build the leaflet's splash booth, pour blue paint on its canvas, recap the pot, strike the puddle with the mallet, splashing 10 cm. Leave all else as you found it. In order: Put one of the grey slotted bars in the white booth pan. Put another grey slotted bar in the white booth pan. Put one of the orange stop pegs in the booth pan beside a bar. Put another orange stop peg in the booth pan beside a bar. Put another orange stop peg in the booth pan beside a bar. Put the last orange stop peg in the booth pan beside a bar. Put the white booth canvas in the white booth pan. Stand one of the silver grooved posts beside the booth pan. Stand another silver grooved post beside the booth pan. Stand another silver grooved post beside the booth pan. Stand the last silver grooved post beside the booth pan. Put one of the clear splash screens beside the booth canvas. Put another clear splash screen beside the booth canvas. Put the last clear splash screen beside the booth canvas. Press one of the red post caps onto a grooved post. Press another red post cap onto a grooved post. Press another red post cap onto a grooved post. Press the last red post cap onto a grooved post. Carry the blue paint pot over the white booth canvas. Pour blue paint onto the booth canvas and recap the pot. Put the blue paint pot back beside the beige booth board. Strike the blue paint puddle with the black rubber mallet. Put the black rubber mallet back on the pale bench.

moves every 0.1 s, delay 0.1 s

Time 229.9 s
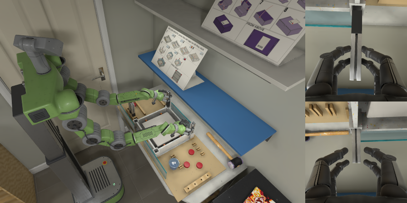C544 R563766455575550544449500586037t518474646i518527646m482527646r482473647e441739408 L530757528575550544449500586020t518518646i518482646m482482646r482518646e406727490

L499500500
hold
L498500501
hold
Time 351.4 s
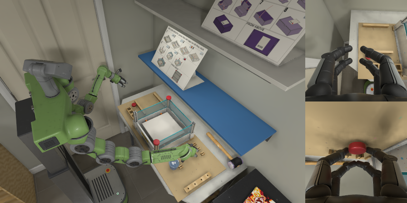C544 R571796427541574553421500561037t518477646i518530646m482506641r482494641e468747384 L435751564555577533551500414018t518517647i518483647m482483646r482517646e371741483

R499450507500501500500t500507498i500487497m500509503r500491503
R500446512500502499500t500508498i500486497m500507502r500494502
R500448517500504499500t500510497i500483496m500501500r500499500
R500450522501506500500t500514496i500478495m500494498r500506498
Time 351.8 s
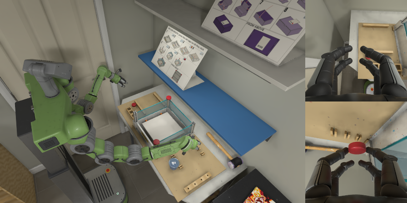C544 R571776431543574552422501563038t518476647i518530647m482513644r482487644e469743386 L435751564555577533551500414018t518517647i518483647m482483646r482517646e371741483

R500452525502508500500t500516495i500475493m500491497r500509497
R499455530503512501500t500511497i500482496m500499500r500501500
R499460535503516501500t500510497i500484496m500503501r500497501
R501472543500516501500i500485497m500505502r500495502
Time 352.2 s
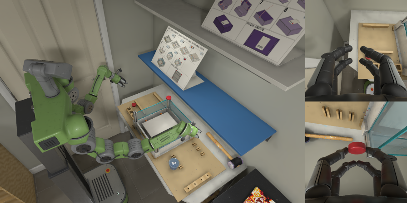C544 R571756443550573547433498574038t518476647i518530647m482508642r482492642e470737392 L435751564555577533551500414018t518517647i518483647m482483646r482517646e371741483

R504486547498514501500t500508498i500488498m500506502r500494502
R505500539497510501500i500487497m500504501r500496501
R506508526498507500500t500509497i500484496m500501500r500499500
R503508512t500512496i500481495m500496498r500504498
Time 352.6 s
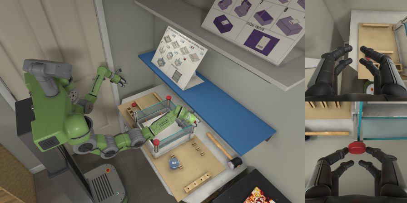C544 R574752460556575535448499585039t518476647i518530647m482514644r482486644e472729405 L435751565555577533551500414018t518517647i518483647m482483646r482517646e371741483

R500503502t500516495i500476493m500491496r500509496
Rt500515495m500492497r500508497
R499500498t500510497i500483496m500501501r500499501
Ri500485496m500505502r500495502
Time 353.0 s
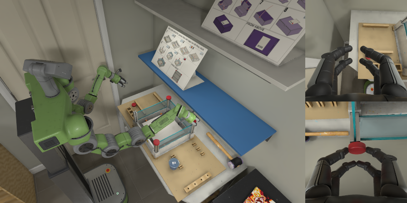C544 R574753462557575534449500586038t518476647i518530647m482507641r482493641e472728407 L435751564555577533551500414018t518517647i518483647m482483646r482517646e371741483

Rt500509498i500486497m500506503r500494503
R500500499t500508498r500495502
Rr500497501
Ri500487497
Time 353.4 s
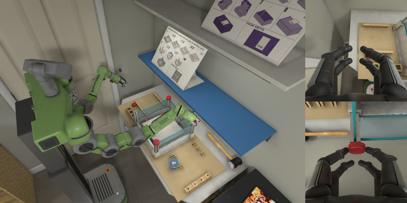C544 R574754462557575534449500586038t518475647i518530647m482513644r482487644e472728407 L435751564555577533551500414018t518517647i518483647m482483646r482517646e371741483

Rm500501500
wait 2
R500503498
R500505496t500510497i500486496m500499499r500501499
R499505496500500499500
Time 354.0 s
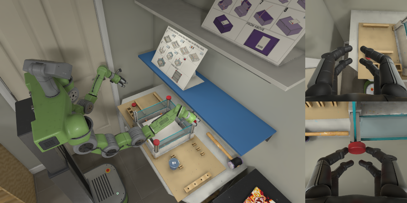C544 R575754462557575534449500586039t518475647i518530647m482514644r482486644e472728407 L435751564555577533551500414018t518517647i518483647m482483646r482517646e371741483

R498503497i500485496
R498503498t500511497i500484496m500499500r500502500
R499503499i500483496m500498500r500503500
R499503499t500512497
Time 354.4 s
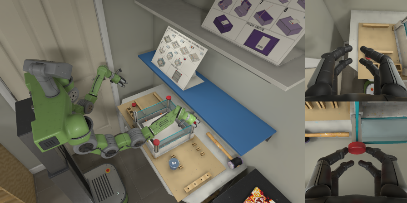C544 R574756461558574534449500586038t518475647i518530647m482513643r482487643e471730406 L435751564555577533551500414018t518517647i518483647m482483646r482517646e371741483

hold
Rt500510497i500484496m500501500r500499500
Rt500509497i500486497m500502500r500497500
Rt500506498i500490498
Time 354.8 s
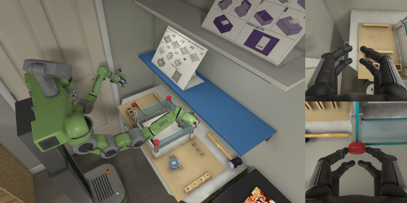C544 R574757461558574534449500586038t518476647i518530647m482512643r482489643e471731406 L435751564555577533551500414018t518517647i518483647m482483646r482517646e371741483

Rt500502499i500497499m500500501r500500501
Rt500500501i500501500m500499500r500502500
Rt500499500i500501500m500500499r500501500
Rt500498500i500502500m500501500r500499500
Rt500498499i500502500m500503500r500497500
Rt500495500i500505500m500509502r500491501
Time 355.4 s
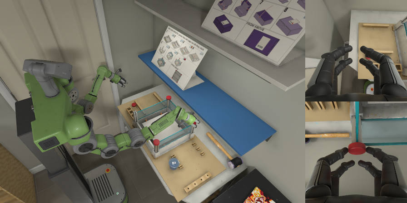C544 R574757461558574534449500586042t518473647i518532647m482512643r482488644e471731406 L435751564555577533551500414018t518517647i518483647m482483646r482517646e371741483

Rt500492500i500509500m500518502r500482502
Rt500494500i500506500m500517502r500482502
Ri500502500m500513502
Ri500498500r500493501
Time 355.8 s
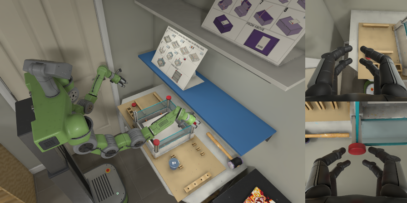C544 R574757461558574534449500586057t518466647i518539647m482527645r482474646e471731406 L435751564555577533551500414018t518517647i518483647m482483646r482517646e371741483

Ri500496500
R499498500i500495499
R498491503i500497500m500501500r500499500
R495486508i500498500r500499500
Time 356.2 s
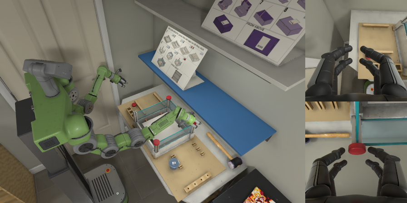C544 R574757461558574534449500586054t518466647i518536647m482533647r482467647e471731406 L435751564555577533551500414018t518517647i518483647m482483646r482517646e371741483

R490489516
R487497522
R491506516
R495514507
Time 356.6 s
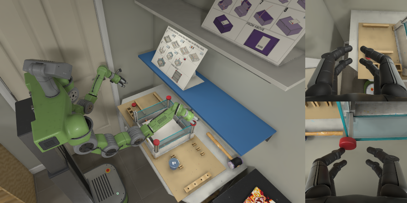C544 R571754467558574534449500586052t518466647i518534647m482534647r482466646e470729410 L435751564555577533551500414018t518517647i518483647m482483646r482517646e371741483

R498520500500500501500
R499525499t501502500
R500525499t502503500
Rt502504500
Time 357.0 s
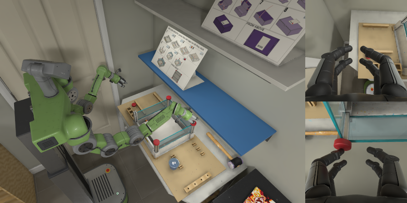C544 R570755469560573533450502586054t516464646i518534647m482534647r482466646e469730411 L434750564556576533551500414018t518517647i518483647m482483646r482517646e371741483

Rt503504500
Rt503505500
R500521500t504505501 L503500499501501501500t500503500i500497499m500497500r500503500
R500513500 L504503498503505503500t500509500i500491499m500491500r500509500
